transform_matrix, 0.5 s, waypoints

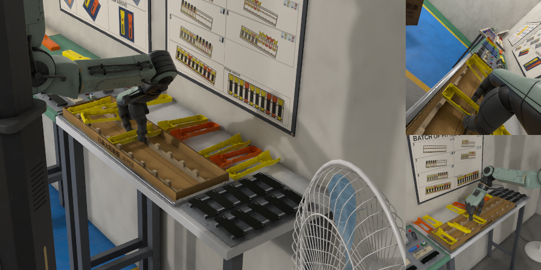R 416 -69 30, 9 -4 -99, 52 86 2, 20, tips 19 29 149, 20 82 150, 8 54 76, -13 52 67. Base. Camera -1048 -807 870, 83 31 -46, 36 -93 2
matrix: -0.852 0.516 0.093 0.416 0.515 0.856 -0.037 -0.069 -0.099 0.016 -0.995 0.030; gripper: 0.020; thumb: 0.019 0.029 0.149; index: 0.020 0.082 0.150; middle: 0.008 0.054 0.076; ring: -0.013 0.052 0.067
base: 0.000 0.000 0.000

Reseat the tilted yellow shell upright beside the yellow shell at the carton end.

matrix: -0.851 0.516 0.095 0.422 0.515 0.856 -0.039 -0.056 -0.101 0.016 -0.995 0.060; gripper: 0.025; thumb: 0.019 0.025 0.148; index: 0.019 0.086 0.149; middle: 0.008 0.053 0.085; ring: -0.013 0.050 0.073
